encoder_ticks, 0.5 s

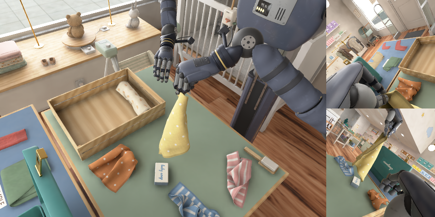R joints -4 81 -54 122 -105 -22 153, 357 -230 995, 41 36 -84, 62 56 54, 67, tips 15 6 124, 21 88 125, 4 88 126, -13 88 122, -27 90 109. L joints 49 27 -57 122 28 -77 39, 501 -9 1158, 22 -14 -97, -80 54 -25, 0, tips 14 -38 125, 17 -51 126, 6 -45 63, -10 -43 56, -22 -42 51. Torso joints 879. Base. Camera 872 329 1604, -46 -51 -72, -76 65 3
1997,2969,1434,3433,851,1796,3787,67,15,6,124,21,88,125,4,88,126,-13,88,122,-27,90,109,2608,2351,1399,3431,2371,1173,2496,0,14,-38,125,17,-51,126,6,-45,63,-10,-43,56,-22,-42,51,879,0,0,2048

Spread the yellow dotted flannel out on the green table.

2027,2951,1402,3396,703,1780,3916,67,15,6,124,21,88,126,4,88,126,-13,88,122,-27,90,109,2595,2362,1388,3461,2399,1205,2459,0,17,-57,118,20,-32,118,6,-45,63,-10,-44,55,-21,-41,51,879,0,0,2048
